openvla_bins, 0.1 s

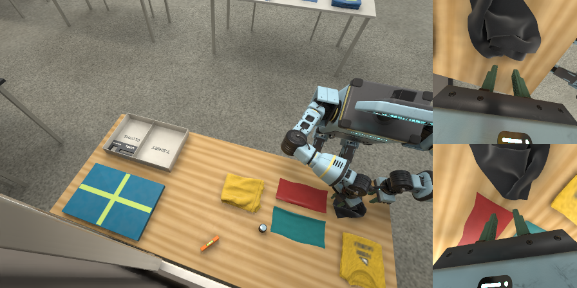R 592 280 1051, 3 54 84, 43 76 -50, 34. L 773 266 1064, 3 54 84, 18 -83 53, 32. Base. Camera 1136, -2 -54 -84

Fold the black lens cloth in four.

128 130 126 127 121 117 86 126 125 130 128 127 126 70 128 128 128
